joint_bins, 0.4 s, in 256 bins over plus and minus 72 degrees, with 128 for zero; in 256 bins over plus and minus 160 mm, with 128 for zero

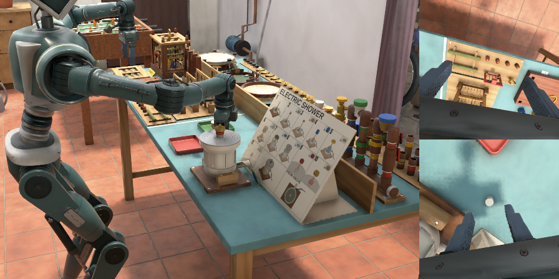R joints 79 38 -88 75 -97 84 -105, 553 -238 70, 0 0 -100, 61 80 0, 48. L joints 110 71 -92 122 -75 101 -128, 360 294 253, 0 0 -100, 0 100 0, 110. Torso joints 385. Base. Camera -124 -1718 791, 35 84 -41, 92 -39 0

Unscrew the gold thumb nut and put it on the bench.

138 131 133 130 133 140 202 111 128 128 128 128 128 128 128 255 128 128 128 128
